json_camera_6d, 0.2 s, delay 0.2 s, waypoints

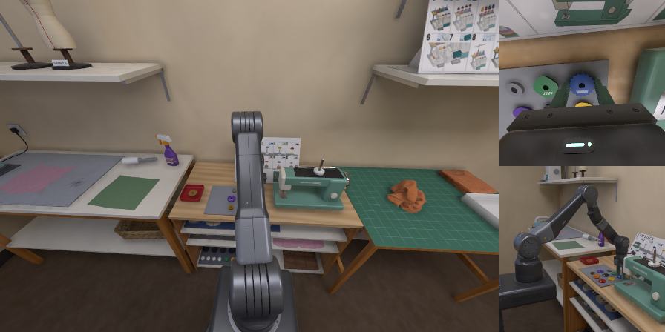R 44 146 1028, 0 79 62, 100 3 -5, 48. Base. Camera 776, 0 -79 -62
{"arm": {"position": [0.044, 0.146, 1.028], "rotation": [0.055, -0.615, 0.787, 0.998, 0.030, -0.046], "gripper": 0.048}, "base": [0.000, 0.000, 0.000]}

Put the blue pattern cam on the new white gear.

{"arm": {"position": [0.044, 0.083, 0.979], "rotation": [0.045, -0.613, 0.789, 0.999, 0.024, -0.038], "gripper": 0.038}, "base": [0.000, 0.000, 0.000]}
